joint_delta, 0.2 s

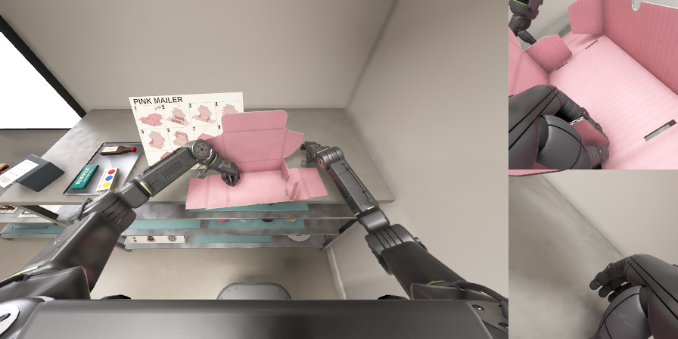R joints 29 26 -27 80 20 -44 19, 653 -229 884, 29 3 -96, 95 9 30, 66, tips 12 0 105, 18 79 105, 3 78 105, -10 79 102, -23 79 90. L joints 48 31 -58 78 87 -68 -48, 508 91 874, -14 -2 -99, -16 99 0, 0, tips 13 -32 103, 18 -42 105, 4 -40 103, -9 -39 101, -23 -44 91. Torso joints 788. Base. Head 0 52. Camera 125 0 1451, 62 0 -78, 0 -100 0

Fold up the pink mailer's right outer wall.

R475509506534490492512501t500500500i499500500m500500500r500500500l500501499 L502495500488508489501500t505467481i498517491m500506497r500501500l500500500
